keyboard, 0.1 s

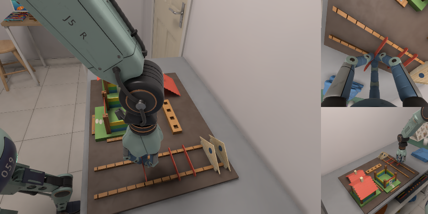R -15 426 223, 1 100 -1, 96 0 28, 0, tips 0 -9 146, 5 3 146, -5 3 145. Base. Camera 1320, 6 70 71, 100 -8 0

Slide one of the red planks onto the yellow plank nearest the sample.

> a3 r17 w8 q3 z29
